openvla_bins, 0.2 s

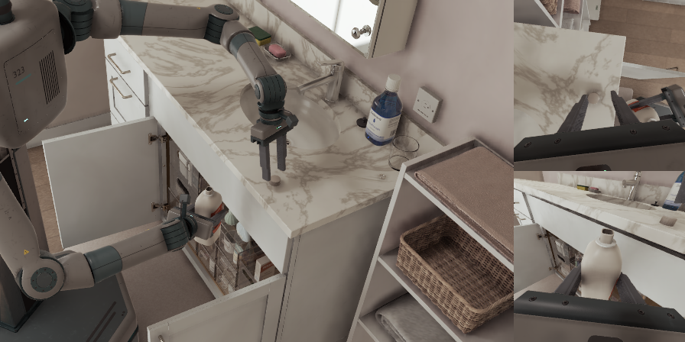R -139 117 1821, 32 -20 93, 92 31 -25, 66. L 50 0 1746, 5 84 54, -67 43 -61, 56. Camera 1950, 8 -75 -65

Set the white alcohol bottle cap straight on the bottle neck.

128 128 128 128 128 128 125 131 123 132 142 116 137 111
